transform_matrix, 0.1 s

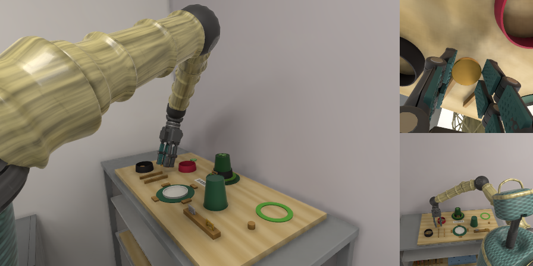R 798 66 68, -31 9 -94, -29 -96 0, 36. Base. Camera 15 -531 411, 86 46 -22, 47 -88 -3
matrix: 0.904 -0.289 -0.314 0.798 -0.274 -0.957 0.092 0.066 -0.328 0.003 -0.945 0.068; gripper: 0.036
base: 0.000 0.000 0.000

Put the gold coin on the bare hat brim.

matrix: 0.925 -0.289 -0.245 0.762 -0.280 -0.957 0.072 0.029 -0.255 0.002 -0.967 0.082; gripper: 0.034
